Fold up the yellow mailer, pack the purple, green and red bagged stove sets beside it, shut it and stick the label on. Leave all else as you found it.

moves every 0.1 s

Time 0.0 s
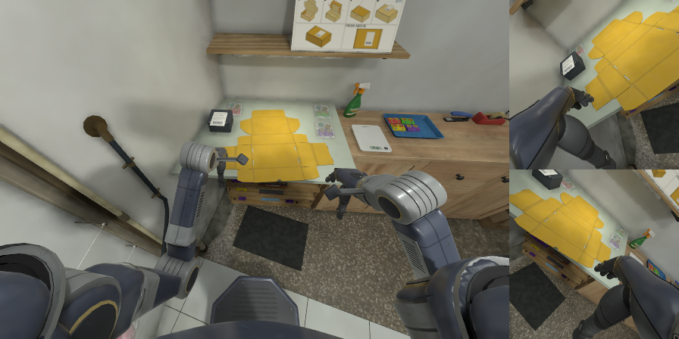C553 R558619308500600500502500600096t515488623i521606624m504606625r487607622l472604602e600619242 L471635343500600500498500400096t515512623i521394624m504394625r487393622l472396602e451633260

R499499499 L499499499
B504497499
B513490497
B524480495
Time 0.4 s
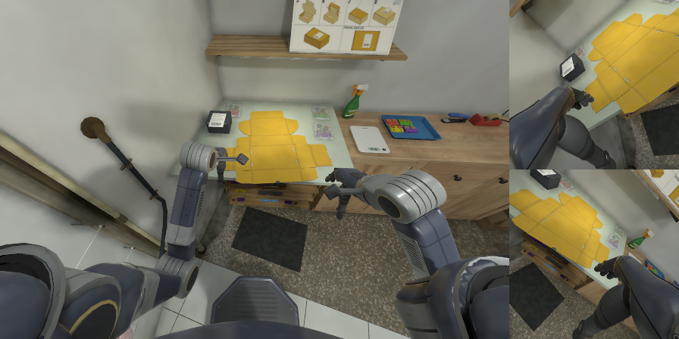C553 R558618309500600500502500600096t515488623i521606624m504606625r487607622l472604602e601619243 L471635343500600500498500400096t515512623i521394624m504394625r487393622l472396602e451633261

R504502503 B534472493
L505502504 B541466492
B544464491
B542465491
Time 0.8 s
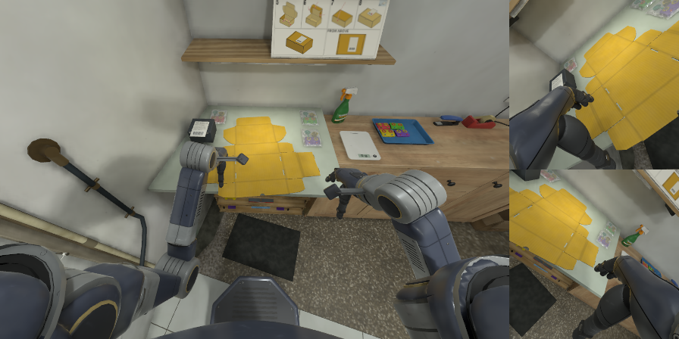C553 R557619308499600500502500600096t515488623i521606624m504606625r487607622l472604602e598619239 L470636343500600500498500400096t515512623i521394624m504394625r487393622l472396602e448633256

B536470492
B528478494
B517487496
hold
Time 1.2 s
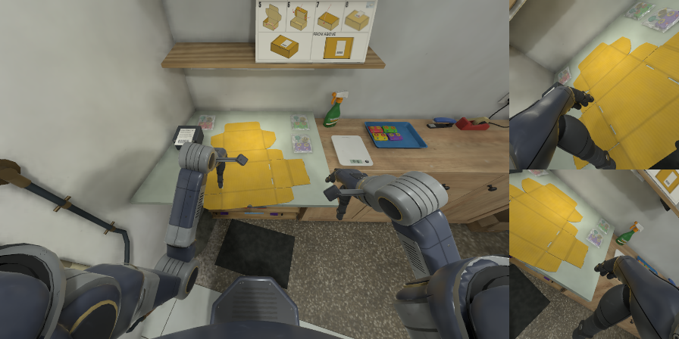C553 R557619307499600500502500600096t515488623i521606624m504606625r487607622l472604602e599619240 L470635341500600500498499400096t515512623i521394624m504394625r487393622l472396602e449633257

hold
hold
hold
hold
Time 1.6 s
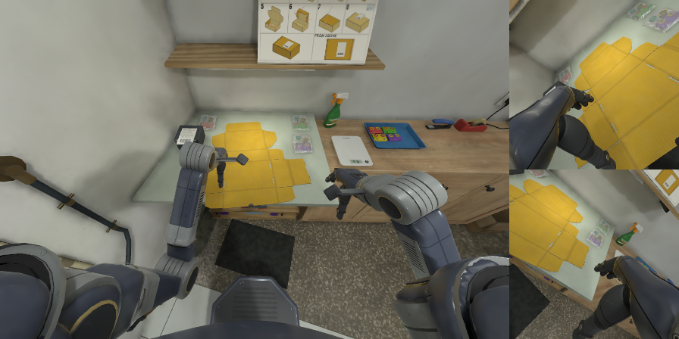C553 R558619308500600500502500600096t515488623i521606624m504606625r487607622l472604602e601619243 L471635343500600500498500400096t515512623i521394624m504394625r487393622l472396602e451633260

hold
hold
hold
hold
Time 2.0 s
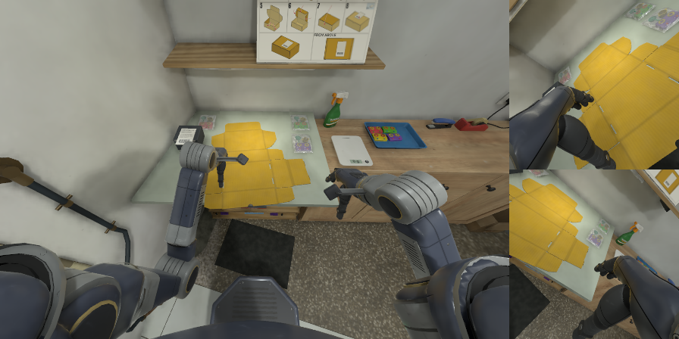C553 R558619308500600500502500600096t515488623i521606624m504606625r487607622l472604602e600619242 L470635342500600500498500400096t515512623i521394624m504394625r487393622l472396602e450633260

hold
R494497522504497501500 L493493511504503499500
R489495545508493502500 L486487523508505498500
R487495554510492502500e503493527 L482485528510505498500
